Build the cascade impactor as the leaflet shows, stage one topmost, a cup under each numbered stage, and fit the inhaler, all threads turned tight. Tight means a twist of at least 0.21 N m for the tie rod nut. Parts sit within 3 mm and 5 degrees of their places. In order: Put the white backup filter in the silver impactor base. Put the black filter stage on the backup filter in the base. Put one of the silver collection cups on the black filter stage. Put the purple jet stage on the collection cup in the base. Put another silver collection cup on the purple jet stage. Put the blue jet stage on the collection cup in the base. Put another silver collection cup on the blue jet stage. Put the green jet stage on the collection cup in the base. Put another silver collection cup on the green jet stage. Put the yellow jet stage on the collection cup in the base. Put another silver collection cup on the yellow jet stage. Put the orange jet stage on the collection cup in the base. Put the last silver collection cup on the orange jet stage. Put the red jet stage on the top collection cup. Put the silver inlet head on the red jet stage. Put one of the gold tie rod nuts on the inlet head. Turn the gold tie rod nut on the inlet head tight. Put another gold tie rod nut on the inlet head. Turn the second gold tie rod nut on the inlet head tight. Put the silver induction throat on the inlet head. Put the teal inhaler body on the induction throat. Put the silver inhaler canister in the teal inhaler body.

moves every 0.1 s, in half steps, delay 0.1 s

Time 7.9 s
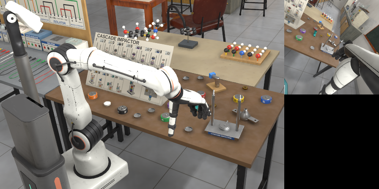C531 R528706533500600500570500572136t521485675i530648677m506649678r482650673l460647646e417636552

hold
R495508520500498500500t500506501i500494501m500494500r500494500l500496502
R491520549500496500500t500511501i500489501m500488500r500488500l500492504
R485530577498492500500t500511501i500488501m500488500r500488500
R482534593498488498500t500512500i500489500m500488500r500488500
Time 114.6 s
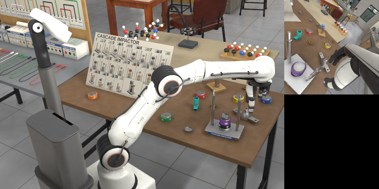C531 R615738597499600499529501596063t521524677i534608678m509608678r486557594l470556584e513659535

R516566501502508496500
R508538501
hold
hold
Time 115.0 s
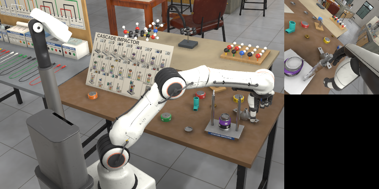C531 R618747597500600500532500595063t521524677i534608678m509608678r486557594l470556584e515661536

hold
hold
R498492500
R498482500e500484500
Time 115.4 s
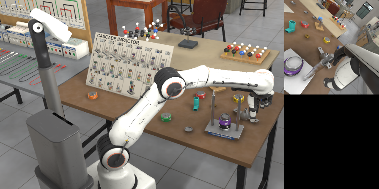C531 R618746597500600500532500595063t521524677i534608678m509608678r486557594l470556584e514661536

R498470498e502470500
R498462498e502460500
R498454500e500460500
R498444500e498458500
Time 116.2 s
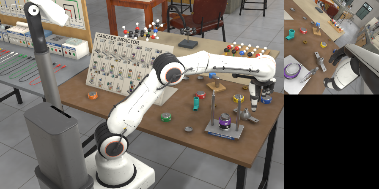C531 R618729597500600500532500595063t521524677i534608678m509608678r486557594l470556584e514644536

R498456500e500458500
R498456498e500460500
R498458498e500460500
R498458500e500460500
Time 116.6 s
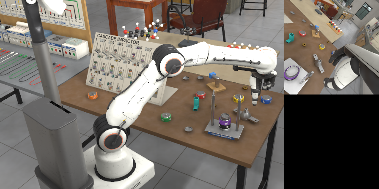C531 R618719597500600500532500595063t521524677i534608678m509608678r486557594l470556584e514635536

R496458500e500460502
R496458500e500462500
R498460498e502464500
R498460498e502464502
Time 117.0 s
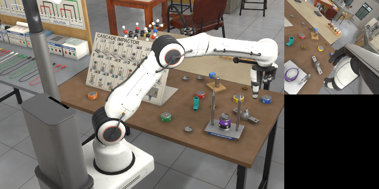C531 R618711597500600500532500595063t521524677i534608678m509608678r486557594l470556584e514627536

R498462500e502464502
R498460500e502462502
R498460500e502462502
R498460498e502462500
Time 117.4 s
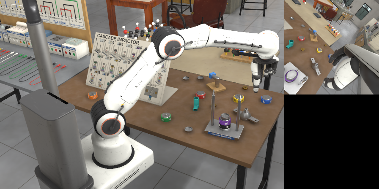C531 R618702597500600500532500595063t521524677i534608678m509608678r486557594l470556584e514618536

R498464500e502462502
R498474500e504466502
hold
hold
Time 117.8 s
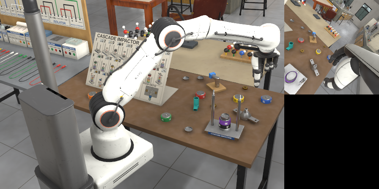C531 R618697597500600500532500595063t521524677i534608678m509608678r486557594l470556584e515611536

hold
hold
R496494498
hold
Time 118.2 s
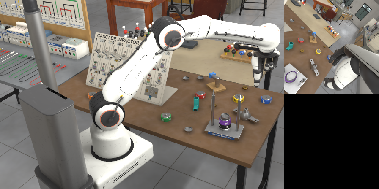C531 R618697597500600500532500595063t521524677i534608678m509608678r486557594l470556584e514612536

R498496500 B503502500
B510509500
B520518499
B529526499
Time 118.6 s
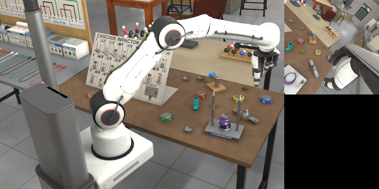C531 R618697605500600500532499595063t521524677i534608678m509608678r486557594l470556584e515612541

B537533499
B542538499
B545541499
B546541499
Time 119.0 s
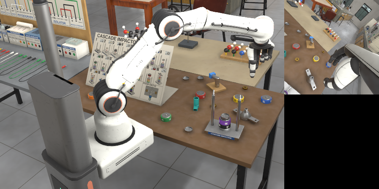C531 R619697626500600500532500595063t521524677i534608678m509608678r486557594l470556584e516612565

B545540499
B542537499
B536532499
B527524499
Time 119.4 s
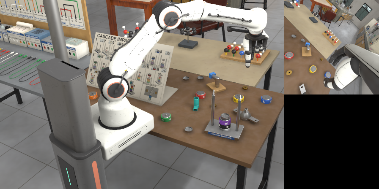C531 R621697650500600500533500595063t521524677i534608678m509608678r486557594l470556584e517611589

B518516499
B509508500
hold
hold
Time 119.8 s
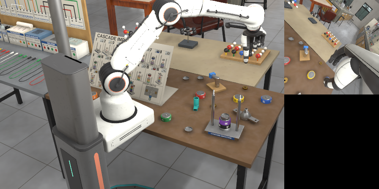C531 R621697656500600500533500594063t521524677i534608678m509608678r486557594l470556584e517611595

hold
hold
hold
hold
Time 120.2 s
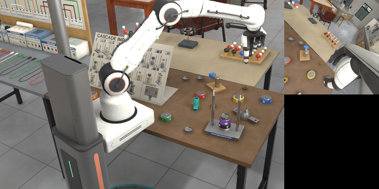C531 R621697656500600500533500594063t521524677i534608678m509608678r486557594l470556584e517612595

R514520501500506500500
R532546502500512500500
R546568503500518500500
R552574503500526498500
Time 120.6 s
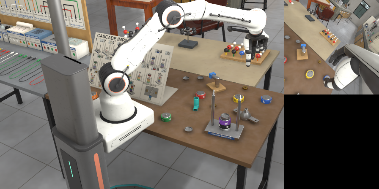C531 R627706657500600500540500592063t521524677i534608678m509608678r486557594l470556584e522617597

R554578504500530498500
R554578504500528498500
R554578504500528498500
R554580504500530496500
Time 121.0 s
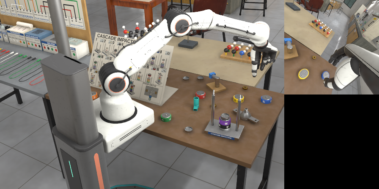C531 R639723657498600499559502581063t521524677i534608678m509608678r486557594l470556584e530628600

R552582503500530496500
R548580503500530496500
R544586503500530496500
R538586505500528494500
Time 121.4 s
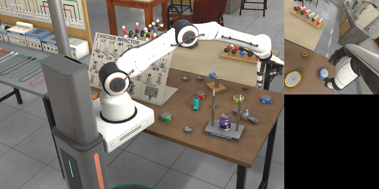C531 R650742658498600500576502565063t521524677i534608678m509608678r486557594l470556584e537643603

R522570503500520494500
R508552503500510496500
R500528500
hold
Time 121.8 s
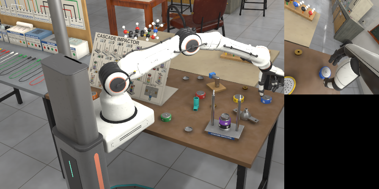C531 R654754658499600500581501558063t521524677i534608678m509608678r486557594l470556584e539651605

hold
hold
R498528500500500498500
R498552500t500503500i500497500m500497500
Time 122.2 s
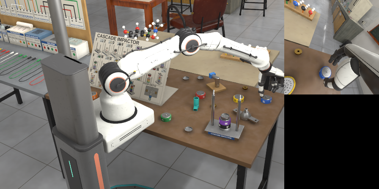C531 R654755659500600500581500558063t521524677i534608678m509608678r486557594l470556584e539651605

R498554500t500509500i500491500m500491500
R500528500t500512500i500487500m500488500
R498510500500502498500t500512500i500487500m500488500
Rt500501499i500499499m500500499
